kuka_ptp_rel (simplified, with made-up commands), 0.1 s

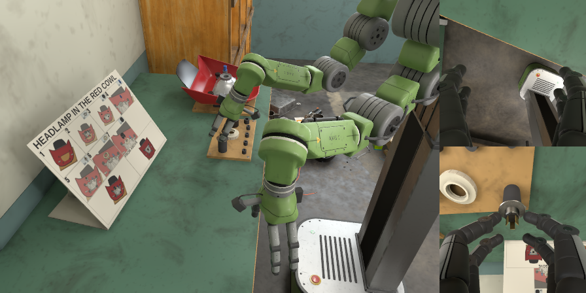R joints -36 14 19 79 128 112 88, 558 70 77, 42 -1 -91, 3 100 0, 30, tips 18 -23 146, 18 23 146, -18 23 146, -18 -23 146. L joints 48 -17 79 48 57 -144 120, 362 507 125, 0 0 -100, 36 -93 0, 126, tips 18 74 147, 18 -74 147, -18 -74 147, -18 74 147. Torso joints 785. Base. Camera 386 979 730, 14 -78 -61, -99 -17 -2

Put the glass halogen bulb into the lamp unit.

R: GRIP(19.4)
R: SET_thumb({thumb_x 0.0, thumb_y -7.9, thumb_z 0.0})
R: SET_index({index_x 0.0, index_y 7.2, index_z 0.0})
R: SET_middle({middle_x 0.0, middle_y 6.3, middle_z 0.0})
R: SET_ring({ring_x 0.0, ring_y -7.3, ring_z 0.0})
